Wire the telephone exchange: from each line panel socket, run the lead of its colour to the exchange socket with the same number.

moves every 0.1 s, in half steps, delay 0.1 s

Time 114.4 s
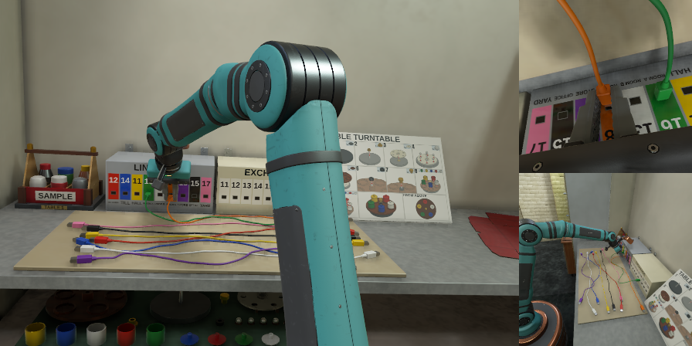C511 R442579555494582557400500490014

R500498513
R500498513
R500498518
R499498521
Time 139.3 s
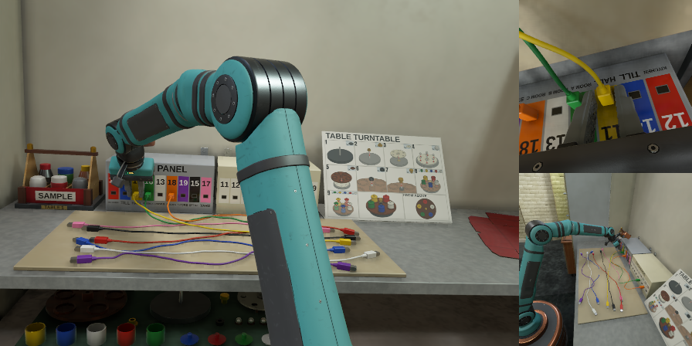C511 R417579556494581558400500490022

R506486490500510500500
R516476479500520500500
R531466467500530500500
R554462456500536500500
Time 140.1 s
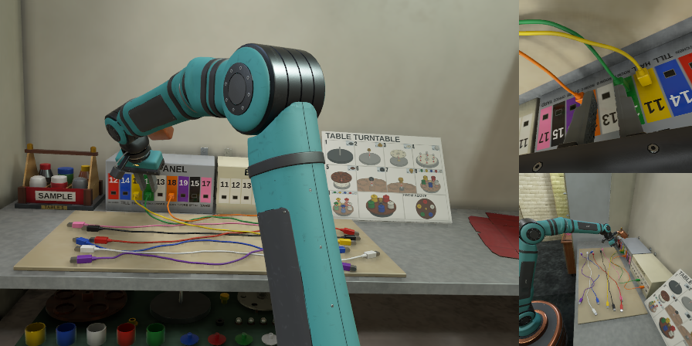C511 R432571546511581557402499521022

R635482453499542498500
R638486456499542498500
R642490458500542500500
R642492458498542501500
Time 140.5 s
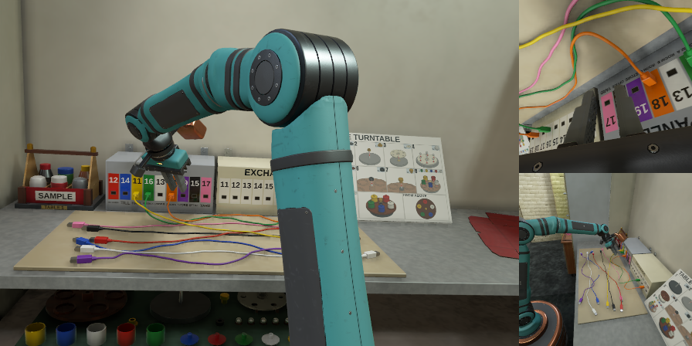C511 R454568538525581552410499544022

R641496461497542499500
R641496461497542499500
R640500464499544498500
R642500463499544498500
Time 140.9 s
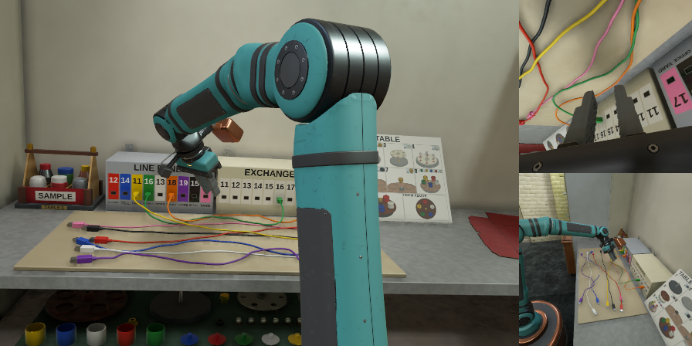C511 R477568531536582544423499564022

R641504466499542498500
R643504465499542498500
R641508466500542500500
R641508466499542498500
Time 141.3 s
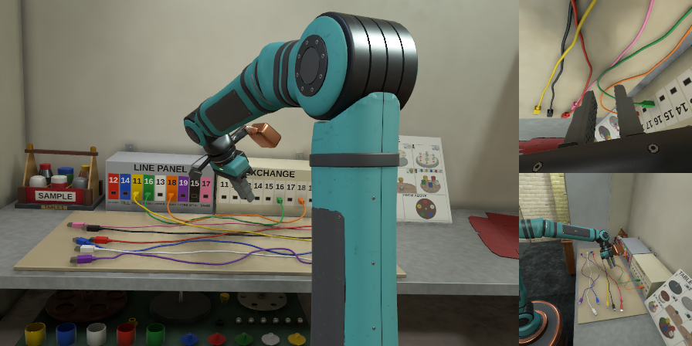C511 R498568525545582535439499579022

R641510466499542498500
R641514466497542499500
R641516466500542500500
R641518466500542500500
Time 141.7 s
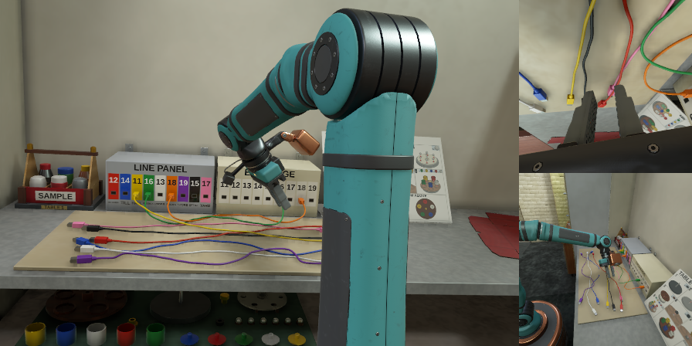C511 R521570520552582523461499592022

R639522466499542498500
R629526469497542499500
R613528472497542499500
R591524476499540498500
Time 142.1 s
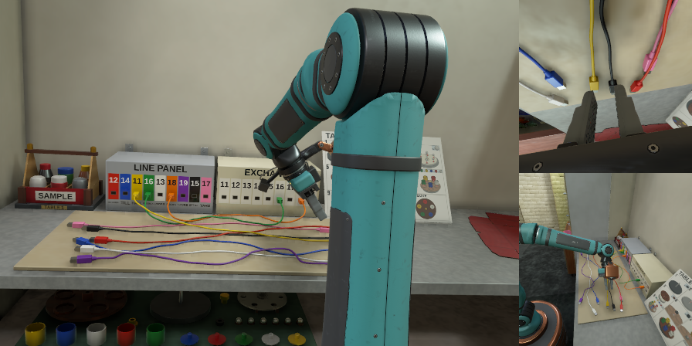C511 R545574514556582509484499599022

R566520481500532500500
R542514486500522500500
R521506492
hold
